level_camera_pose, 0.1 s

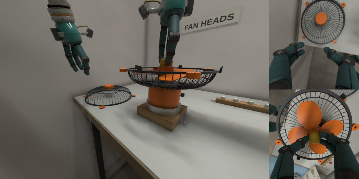R 92 -14 269, 0 100 1, 15 -1 99, 29, tips 0 -23 145, 12 22 147, -12 23 147. L -207 18 361, 2 95 31, 77 18 -61, 53, tips 0 35 145, 12 -35 147, -12 -34 146. Base. Head 15 16. Camera 165, 0 27 96, 100 0 0
R523496317500600501515499599029t500500500i500500500m500500500 L448505340502595531577518439053t500500500i500500500m500500500 B500500500 E500500

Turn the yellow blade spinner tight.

R523496317500600501515499599039t500493500i500507500m500507500 L448505340502595531577518439054i500499500m500499500
